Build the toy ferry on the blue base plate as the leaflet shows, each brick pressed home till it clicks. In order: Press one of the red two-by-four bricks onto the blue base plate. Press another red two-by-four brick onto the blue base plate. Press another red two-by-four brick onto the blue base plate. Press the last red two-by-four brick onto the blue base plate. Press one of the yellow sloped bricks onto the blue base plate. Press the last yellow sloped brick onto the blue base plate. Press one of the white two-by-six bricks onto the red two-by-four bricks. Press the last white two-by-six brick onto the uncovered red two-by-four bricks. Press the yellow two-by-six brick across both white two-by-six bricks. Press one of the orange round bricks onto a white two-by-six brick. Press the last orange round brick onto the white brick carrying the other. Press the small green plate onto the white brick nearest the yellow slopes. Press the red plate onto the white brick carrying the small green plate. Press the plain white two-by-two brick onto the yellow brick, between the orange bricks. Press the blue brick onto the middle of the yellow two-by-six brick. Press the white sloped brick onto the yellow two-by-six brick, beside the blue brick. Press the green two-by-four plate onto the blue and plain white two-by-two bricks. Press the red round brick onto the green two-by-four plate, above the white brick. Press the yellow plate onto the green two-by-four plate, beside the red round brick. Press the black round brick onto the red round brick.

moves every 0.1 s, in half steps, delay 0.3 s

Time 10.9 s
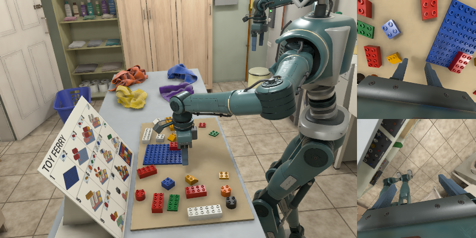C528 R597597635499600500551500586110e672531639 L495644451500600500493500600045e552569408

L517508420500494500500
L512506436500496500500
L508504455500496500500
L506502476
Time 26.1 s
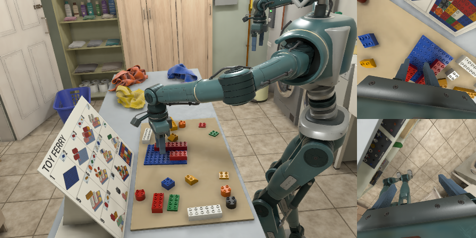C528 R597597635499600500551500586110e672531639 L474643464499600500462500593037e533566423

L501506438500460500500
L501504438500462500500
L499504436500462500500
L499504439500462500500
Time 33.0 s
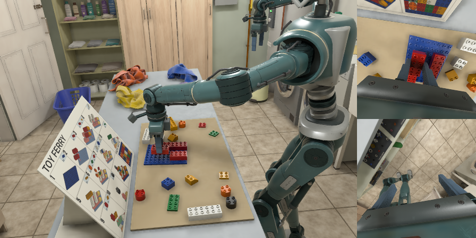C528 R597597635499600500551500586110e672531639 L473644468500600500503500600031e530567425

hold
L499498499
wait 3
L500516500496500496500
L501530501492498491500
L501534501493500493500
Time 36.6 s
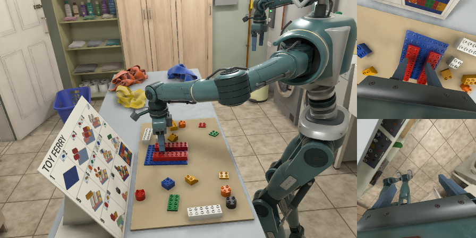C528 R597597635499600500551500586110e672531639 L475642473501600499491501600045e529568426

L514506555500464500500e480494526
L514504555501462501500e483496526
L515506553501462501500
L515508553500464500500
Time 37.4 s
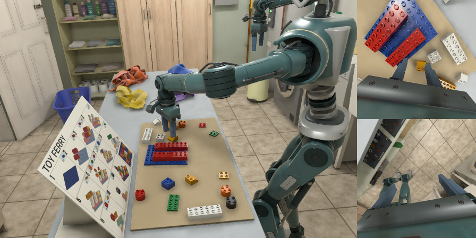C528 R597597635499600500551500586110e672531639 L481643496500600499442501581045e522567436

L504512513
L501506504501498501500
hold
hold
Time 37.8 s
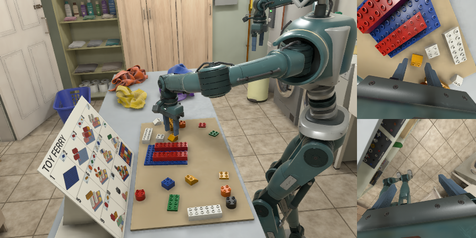C528 R597597635499600500551500586110e672531639 L482646502500600499431501572045e519568442

L499510499
L499520499
L499528499500502500500
L500530500
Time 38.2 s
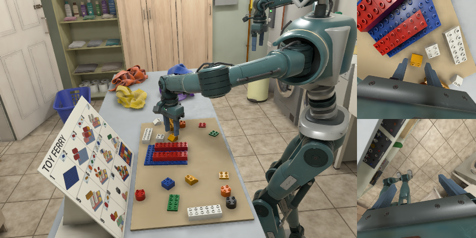C528 R597597635499600500551500586110e672531639 L482647502499600500431500572045e519568442

L500522500
L500514500
hold
hold
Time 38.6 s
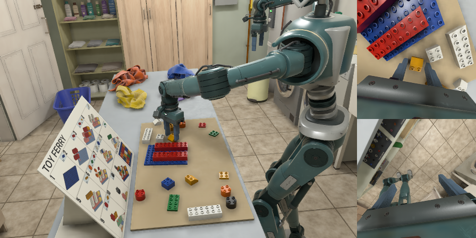C528 R597597635499600500551500586110e672531639 L482652502499600500431500573045e519570443

L500500500500500500476
hold
hold
hold
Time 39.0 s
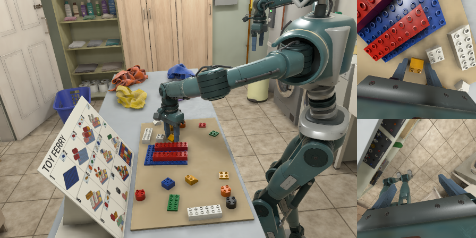C528 R597597635499600500551500586110e672531639 L482654502499600500431500573045e519571443

hold
hold
L500496500
L499478499
L496458496500502500500
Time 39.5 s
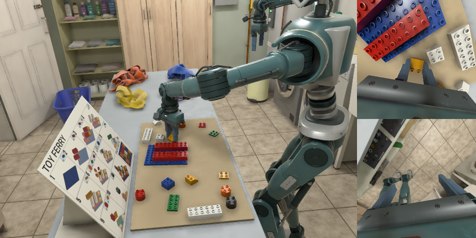C528 R597597635499600500551500586110e672531639 L482654502499600500431500573031e519571443

L488454489500512500500
L480462480500522500500
L473474476499530499500
L470482473500534500500
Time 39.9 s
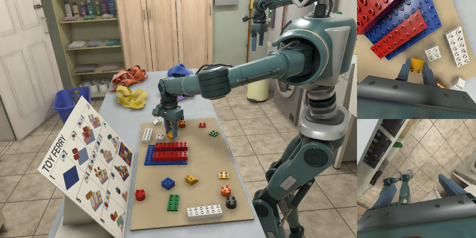C528 R597597635499600500551500586110e672531639 L482648501499600500432500574031e519570442

L468486473500536500500
L466490471500536500500
L466494471500536500500
L468496470500536500500e500492497
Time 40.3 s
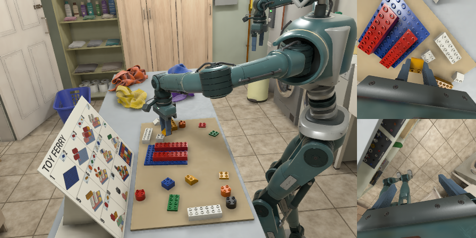C528 R597597635499600500551500586110e672531639 L477643497500600500448500585031e520568440

L466498471499536501500
L468498473500536503500
L469502474500534500500
L472504474500530500500
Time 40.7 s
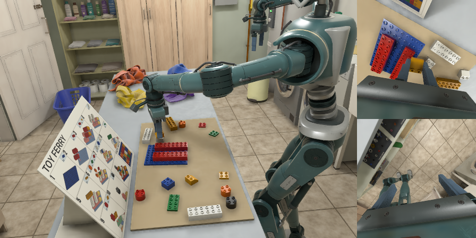C528 R597597635499600500551500586110e672531639 L469641490500600500475500597031e520567439

L478510482500522500500
L484514485500514503500
hold
L497502497500502500500
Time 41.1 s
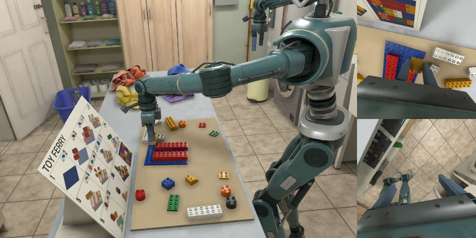C528 R597597635499600500551500586110e672531639 L463642484500600500498500600031e520568440

hold
L500500500
L500504500
L499520501503500495500
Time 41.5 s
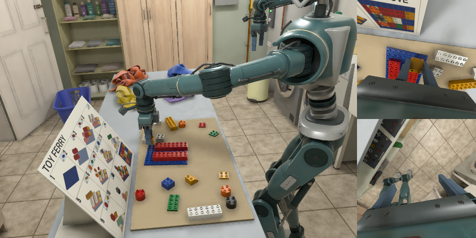C528 R597597635499600500551500586110e672531639 L461643483500600500502500600031e520568441

L499536501506500492500
L497538500
L500528500501498499500
L503516503
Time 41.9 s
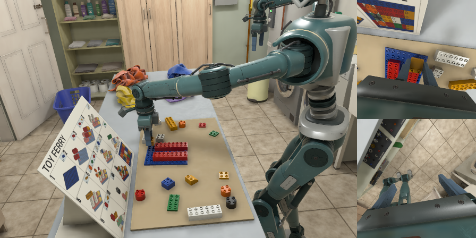C528 R597597635499600500551500586110e672531639 L461646483502600501502499600031e519569441

L508508506
L505504506497502503500
L501508501494500505500
L500516500496500504500
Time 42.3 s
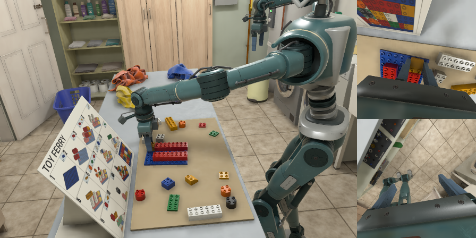C528 R597597635499600500551500586110e672531639 L461651483503600503501497600031e519572443

L500528500
L500530500
hold
L500514500
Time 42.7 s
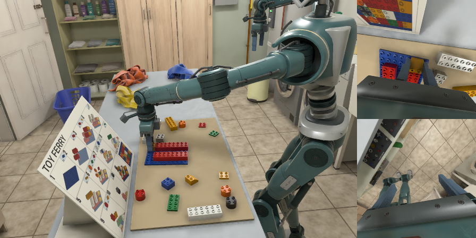C528 R598597635499600500551500586110e672531639 L462652483501600500502500600031e519572443

L500502500
L500500500
L500498500
hold
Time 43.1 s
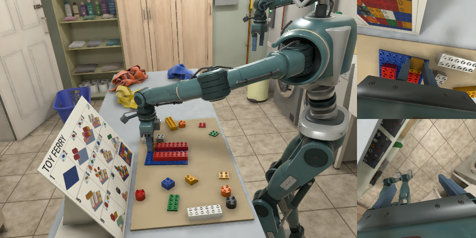C528 R598597635499600500551500586110e672531640 L462652483501600500502500600031e519572443

hold
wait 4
L501498499500500500514
hold
hold
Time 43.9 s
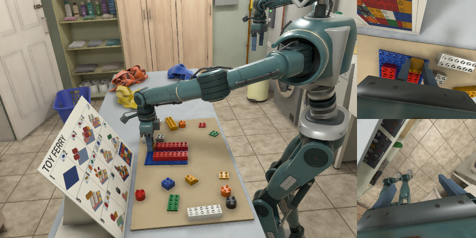C528 R597597635499600500551500586110e672531639 L462652484501600500502500600031e519572443

hold
L500488500
L503466497
L517452480500494500500
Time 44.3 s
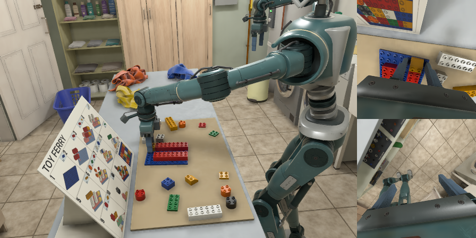C528 R597597635499600500551500586110e672531639 L462652483501600500502500600045e519572443

L537456451500482500500
L555474427500470500500
L567494416500464500500
L570506413499464499500
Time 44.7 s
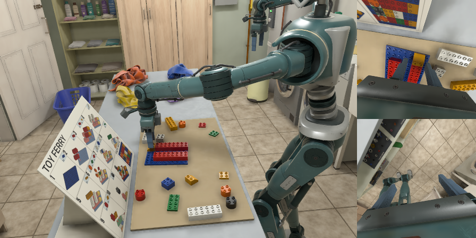C528 R597597635499600500551500586110e672531639 L464645481500600500499500600045e520569439

L569512412499464499500
L569512412501464499500
L570512411501464499500
L569510415500464500500
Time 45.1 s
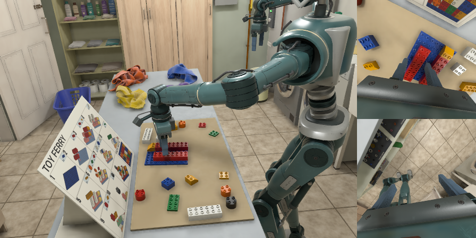C528 R597597635499600500551500586110e672531639 L478643463500600500473500596045e534568422

Re500500500 L561508421500466500500e581504455
L552508432499472499500
L541506450501478499500
L526504466500486500500
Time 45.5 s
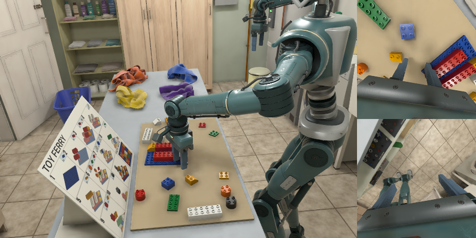C528 R597597635499600500551500586110e672531639 L491645447500600500452500588045e551567409

L511502485
hold
hold
L500500500
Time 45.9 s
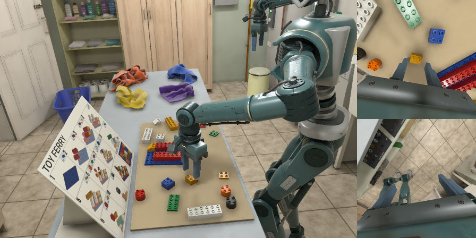C528 R597597635499600500551500586110e672531639 L501646435499600500438499578045e564568403

L500502500
L499510499499502499500
L497518497
L497526497500502500500
L500528500
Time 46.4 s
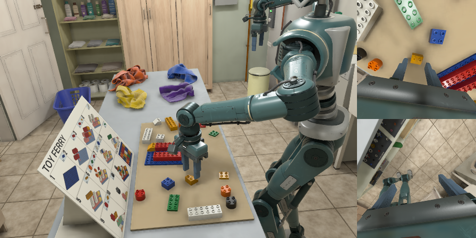C528 R597597635499600500551500586110e672531639 L501647435500600500438500578045e564568403

L500522500
L500514500
L500506500
hold
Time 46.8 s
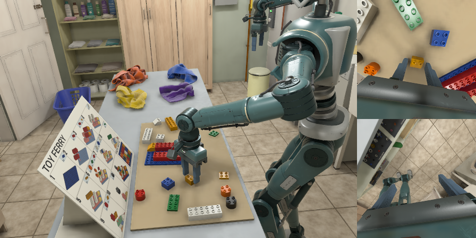C528 R597597635499600500551500586110e672531639 L501651435500600500439500579045e562568404

hold
L500500500500500500476
hold
hold
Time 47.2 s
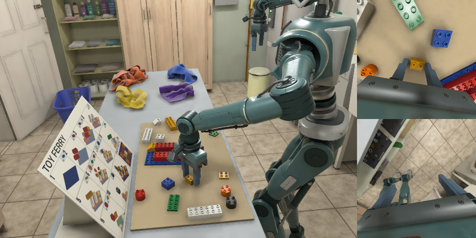C528 R597597635499600500551500586110e672531639 L500653435500600500439500579045e561568404

hold
hold
hold
L497488503
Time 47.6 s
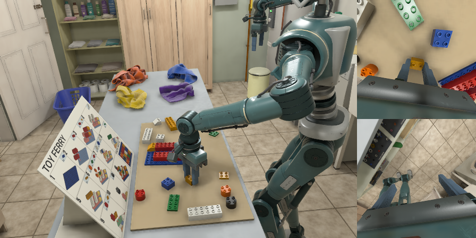C528 R597597635499600500551500586110e672531639 L500653435500600500439500579031e561568404

L494470505500498500500
L490464509500490500500
L487472512500476500500
L482484516500466500500
L481490514500462500500
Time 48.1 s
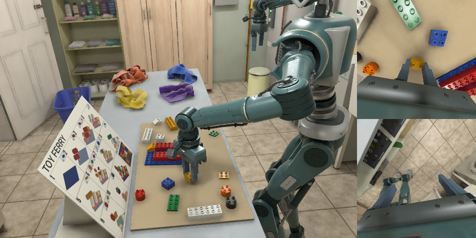C528 R597597635499600500551500586110e672531639 L500650436500600500438500579031e561568404

L479490516500462500500
L481492517501462499500
L481494517501462499500
L481496517500462500500
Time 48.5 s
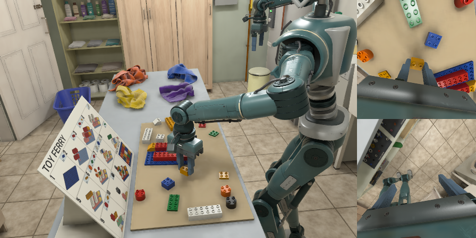C528 R597597635499600500551500586110e672531639 L496646438500600500423500564031e559568405

L479496519500462500500
L479496519500460500500
L479496519500460500500
L481496517500462500500
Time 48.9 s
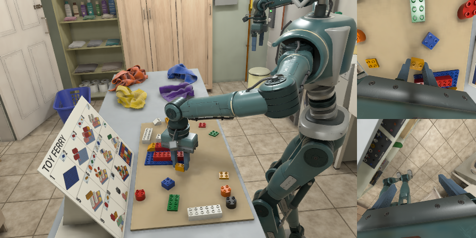C528 R597597635499600500551500586110e672531639 L492645442500600500408500540031e554568407

L479496516500462500500
L479496516500462500500
L479498519500462500500
L479498519500462500500
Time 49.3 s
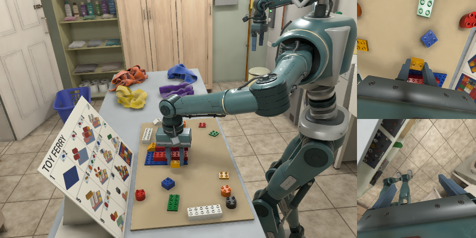C528 R597597635499600500551500586110e672531639 L487644446500600500400500508031e549568410

L479498519500462500500
L481496517500462500500
L481496517500462500500
L478496517500460500500
